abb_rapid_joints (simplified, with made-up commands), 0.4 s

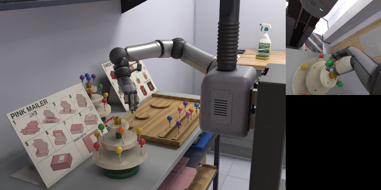R joints 108 28 83 95 -39 -79 -75, 384 44 248, 0 0 -100, -73 68 0, 18, tips 12 25 104, 20 56 105, 5 54 105, -8 36 47. Torso joints 826. Base. Camera -163 1025 676, 43 -84 -32, -90 -44 -3
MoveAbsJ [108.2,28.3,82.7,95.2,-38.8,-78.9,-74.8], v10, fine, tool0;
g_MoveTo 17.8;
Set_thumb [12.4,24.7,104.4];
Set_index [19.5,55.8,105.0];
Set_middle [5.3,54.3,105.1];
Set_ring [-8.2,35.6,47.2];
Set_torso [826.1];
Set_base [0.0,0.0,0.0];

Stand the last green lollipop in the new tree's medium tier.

MoveAbsJ [105.8,30.6,80.9,99.5,-41.9,-73.4,-76.8], v80, fine, tool0;
g_MoveTo 3.1;
Set_thumb [13.8,43.9,98.1];
Set_index [18.6,46.8,102.6];
Set_middle [4.3,45.3,101.6];
Set_ring [-8.2,35.2,47.5];
